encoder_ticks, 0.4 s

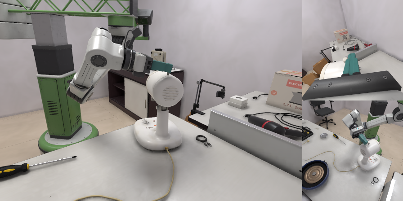R joints 115 56 -44 110 116 -78 146, 608 -431 334, 91 36 -21, 37 -93 0, 0. Torso joints 319. Camera 615 -1026 442, -9 93 -36, 99 11 4
3356,2682,1546,3296,3366,1164,3710,0,319

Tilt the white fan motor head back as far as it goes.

3355,2676,1542,3295,3361,1163,3704,0,319
